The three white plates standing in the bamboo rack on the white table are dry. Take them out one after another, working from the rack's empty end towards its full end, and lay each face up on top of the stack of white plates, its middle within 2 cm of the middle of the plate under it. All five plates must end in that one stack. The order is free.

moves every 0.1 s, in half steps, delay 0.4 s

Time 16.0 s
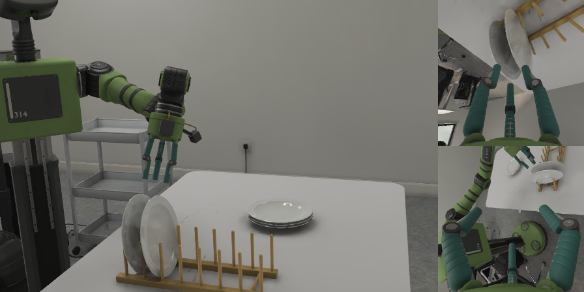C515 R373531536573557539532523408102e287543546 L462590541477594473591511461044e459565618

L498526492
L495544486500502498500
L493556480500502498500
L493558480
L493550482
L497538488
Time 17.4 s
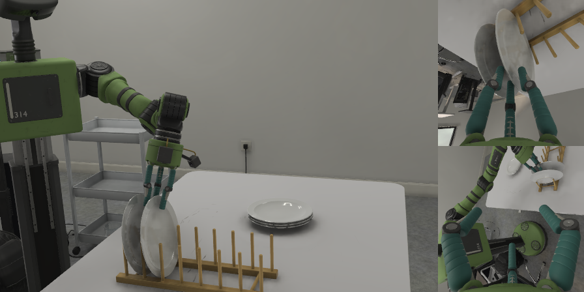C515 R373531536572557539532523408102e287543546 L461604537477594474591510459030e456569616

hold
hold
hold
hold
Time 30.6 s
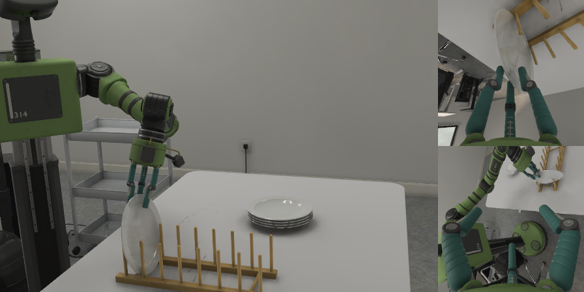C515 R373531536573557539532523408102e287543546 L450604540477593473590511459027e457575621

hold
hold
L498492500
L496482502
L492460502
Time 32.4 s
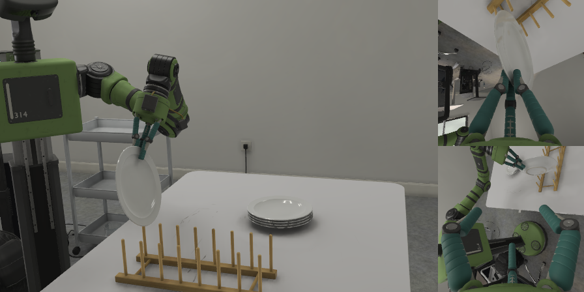C515 R373531536572557539532523408102e287543546 L453577551475582449587496450010e466575634

L593538581486494461500
L593544581490494462500
L593550581492492462500
L592554579494492462500
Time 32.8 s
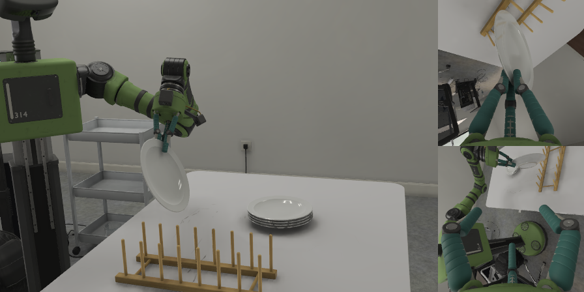C515 R373531536572557539532523408102e287543546 L468579565489577437583472452010e471580655

L592558577494492462500
L590560575496490464500
L590562575496490464500
L590564575496490464500
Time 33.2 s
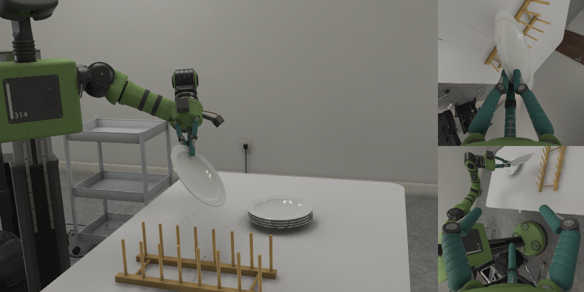C515 R373531536572557539532523408102e287543546 L482587577507574433578454457010e471581672

L588568575496490464500
L588570575498488464500
L586574573498486464500
L584574569498486464500
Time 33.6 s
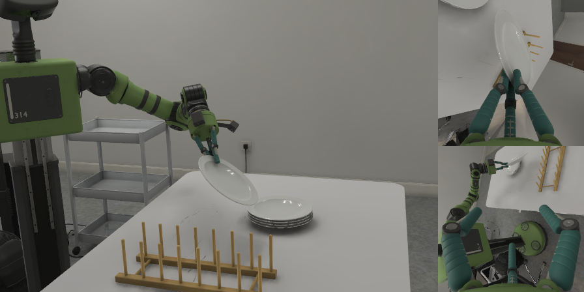C515 R373531536572557539532523408102e287543546 L499599592528568432566435462010e463585693

L578576566498488462500e441540525
L571574560498488460500e443540515
L557568549498488462500e446540505
L542558538496488466500e450544493
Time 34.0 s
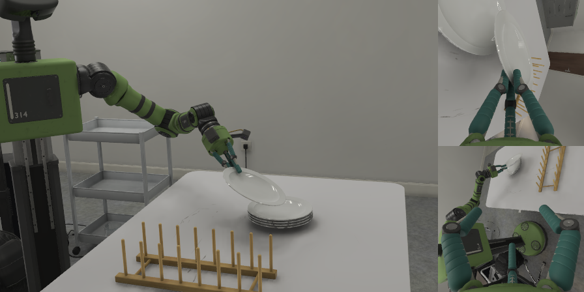C515 R373531536572557539532523408102e287543546 L513610603544560434555423467010e455591700

L527540523497492474500e457540484
L515526511497494482500e465534482
L506512504e479522485
hold
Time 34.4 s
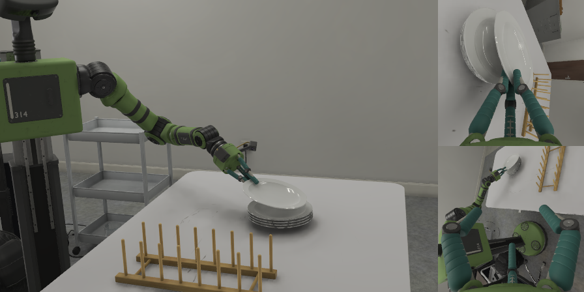C515 R373531536572557539532523408102e287543546 L525623615563546438536411471010e443600703

hold
hold
hold
hold
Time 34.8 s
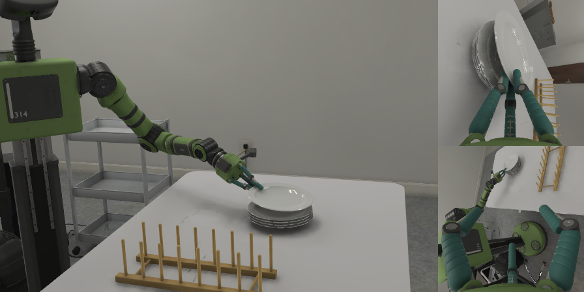C515 R373531536572557539532523408102e287543546 L527627616568541439530409473010e439604700

L498496498
hold
L498496498498500496500
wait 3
L498502500
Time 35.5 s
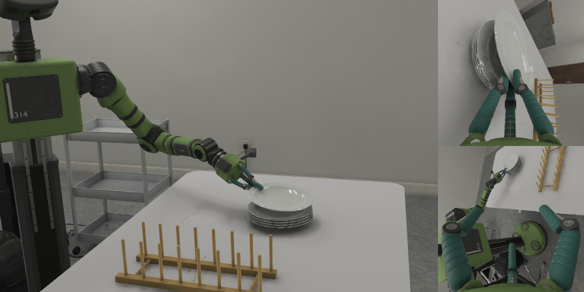C515 R373531536572557539532523408102e287543546 L527627616568541439530409473010e439604700

L498506500
L498512500
L500518500498500498500e492508492
L500522502e489512489
L500522500496500498500e487514489
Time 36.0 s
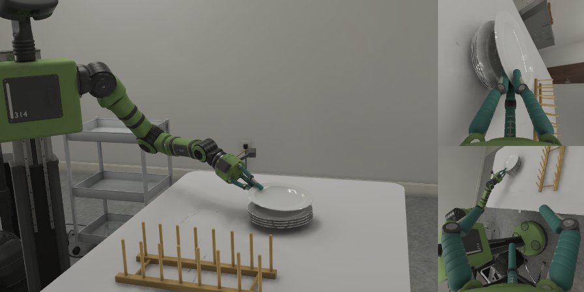C515 R373531536572557539532523408102e287543546 L527627616568540439530408473010e438605700

L500518502e489510491
L498512500e494506494
L498508500e496504496
Le498502498
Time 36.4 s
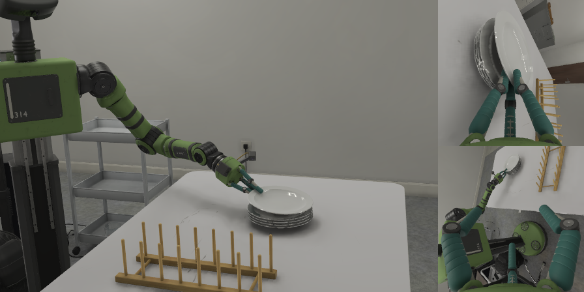C515 R373531536572557539532523408102e287543546 L527631616568540439529408473010e437606698

hold
L500500500500500500500
hold
hold
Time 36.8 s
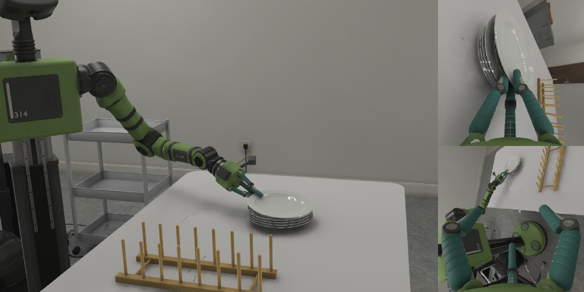C515 R373531536572557539532523408102e287543546 L527633616569539438529408474010e436607697

hold
L500498500500500500510
L500494500
hold
L500498500
hold
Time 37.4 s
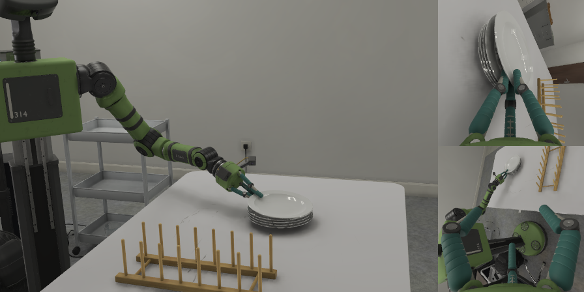C515 R373531536572557539532523408102e287543546 L527633616568539438529408474010e436607697

hold
L500498502504500504500
L496494504506500508512
L490490509513500513500
L483488515519500521518
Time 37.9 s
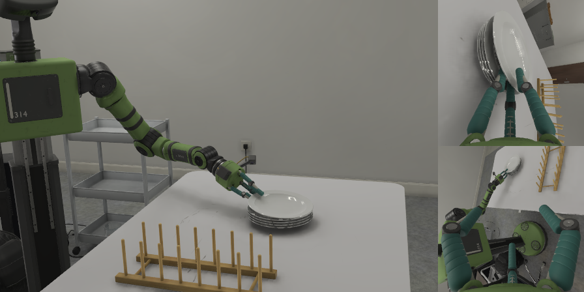C515 R373531536572557539532523408102e287543546 L527632616568539438529408474020e436607697

L471484526524500527500
L460480538526500529516
L451466547523500525500
L447452549519500521525
